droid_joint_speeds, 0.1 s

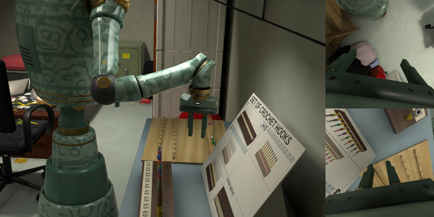R joints -28 28 48 114 93 -135 -9, 170 -545 131, 0 0 -100, -57 82 0, 30. L joints -7 3 -8 110 46 -125 53, 300 211 20, 0 0 -100, 0 100 0, 110. Torso joints 437. Base. Camera -597 -1326 566, 59 74 -31, 78 -62 2

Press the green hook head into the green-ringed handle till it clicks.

[0.69, 0.26, -0.88, -0.23, -0.15, -0.03, 0.62, 0.73, 0.00, -0.01, 0.01, 0.02, 0.01, -0.03, 0.01, 0.00, -0.006, 0.000, 0.000, 0.00]
